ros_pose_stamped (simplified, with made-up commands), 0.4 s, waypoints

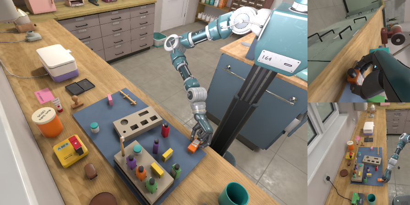R 397 -98 32, 58 -2 -81, 5 100 1, 29, tips 15 24 124, 24 67 126, 6 67 125, -10 42 56, -22 42 51. Camera 880 -25 696, -59 -41 -70, -61 79 6
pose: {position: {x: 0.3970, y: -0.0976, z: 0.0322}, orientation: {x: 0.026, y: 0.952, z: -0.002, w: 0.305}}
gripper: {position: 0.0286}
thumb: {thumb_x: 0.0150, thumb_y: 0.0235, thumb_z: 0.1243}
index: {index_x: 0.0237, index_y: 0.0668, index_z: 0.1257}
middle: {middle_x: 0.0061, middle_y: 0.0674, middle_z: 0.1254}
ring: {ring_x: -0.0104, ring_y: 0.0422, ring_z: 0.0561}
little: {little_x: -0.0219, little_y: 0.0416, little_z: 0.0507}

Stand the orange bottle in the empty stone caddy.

pose: {position: {x: 0.3952, y: -0.1151, z: 0.0942}, orientation: {x: 0.156, y: 0.968, z: -0.028, w: 0.197}}
gripper: {position: 0.0141}
thumb: {thumb_x: 0.0168, thumb_y: 0.0384, thumb_z: 0.1206}
index: {index_x: 0.0226, index_y: 0.0580, index_z: 0.1236}
middle: {middle_x: 0.0058, middle_y: 0.0610, middle_z: 0.1233}
ring: {ring_x: -0.0106, ring_y: 0.0424, ring_z: 0.0558}
little: {little_x: -0.0215, little_y: 0.0415, little_z: 0.0506}
